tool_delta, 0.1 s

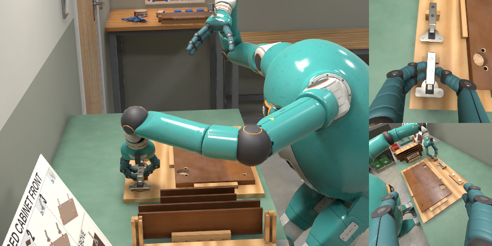R 74 493 1973, -28 61 -74, -89 13 44, 126, tips 0 -75 146, 12 74 147, -12 74 147. L -142 733 1545, -3 85 52, 100 1 4, 15, tips 0 17 146, 12 -15 147, -12 -15 147. Base. Camera 1585, -1 36 93, 100 3 0

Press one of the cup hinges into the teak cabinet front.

R500500500 L499500502500500500485t500496498i500503499m500504498 B500500500
